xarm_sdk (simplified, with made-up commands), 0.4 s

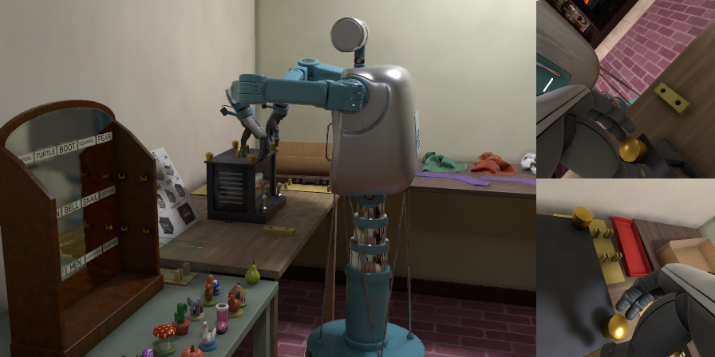R 411 -142 249, -12 17 -98, 57 -80 -21, 41, tips 15 19 124, 24 75 125, 6 75 125. L 412 144 248, 21 -2 -98, 98 -7 21, 41, tips 15 -19 125, 24 -75 126, 6 -75 126. Base. Camera -249 2172 644, 28 -94 -22, -96 -28 0
right.set_servo_cartesian([411.1, -142.2, 248.6, -168.1, -0.2, 35.5])
right.set_gripper_position(359)
right.move_thumb(14.8, 19.2, 124.3)
right.move_index(24.2, 74.8, 125.4)
right.move_middle(6.4, 74.7, 125.3)
left.set_servo_cartesian([411.9, 143.7, 248.1, 167.9, 0.1, 85.7])
left.set_gripper_position(360)
left.move_thumb(15.1, -19.2, 124.6)
left.move_index(24.1, -75.0, 125.9)
left.move_middle(6.5, -74.8, 125.7)
base.move(0.0, 0.0, 0.0)

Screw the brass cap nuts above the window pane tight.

right.set_servo_cartesian([410.4, -143.4, 279.6, -168.1, -0.2, 35.5])
right.set_gripper_position(670)
right.move_thumb(14.8, -0.8, 124.3)
right.move_index(24.3, 94.0, 125.4)
right.move_middle(6.5, 94.0, 125.4)
left.set_servo_cartesian([410.7, 145.4, 278.4, 167.9, 0.1, 85.7])
left.set_gripper_position(657)
left.move_thumb(15.0, 0.1, 124.6)
left.move_index(24.1, -93.5, 125.9)
left.move_middle(6.5, -93.5, 125.7)
